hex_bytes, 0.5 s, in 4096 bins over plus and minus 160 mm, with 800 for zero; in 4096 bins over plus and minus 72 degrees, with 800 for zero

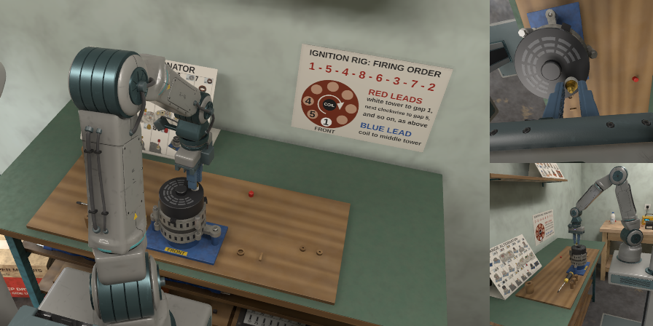R -83 875 905, 0 100 0, 35 0 94, 19. Base. Camera 1087, 3 67 74, 100 -4 0

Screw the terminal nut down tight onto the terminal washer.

7FE8007FF8008017F4FFC800800800
